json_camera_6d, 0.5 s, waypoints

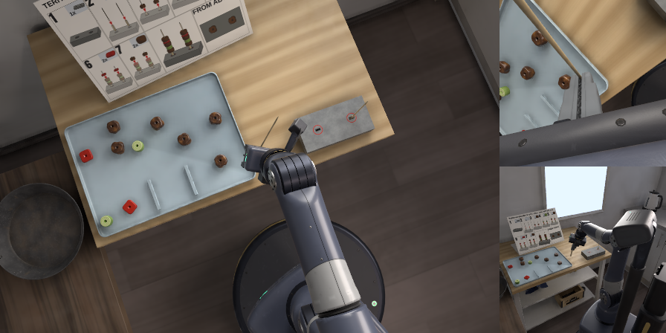R 22 -30 927, -23 -21 95, 95 16 27, 2. Base. Camera 1869, -1 -12 -99
{"arm": {"position": [0.022, -0.030, 0.927], "rotation": [0.204, -0.966, -0.160, 0.951, 0.157, 0.267], "gripper": 0.002}, "base": [0.000, 0.000, 0.000]}

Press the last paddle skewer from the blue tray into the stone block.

{"arm": {"position": [0.119, -0.071, 0.935], "rotation": [-0.190, -0.801, -0.567, 0.955, -0.285, 0.081], "gripper": 0.004}, "base": [0.000, 0.000, 0.000]}
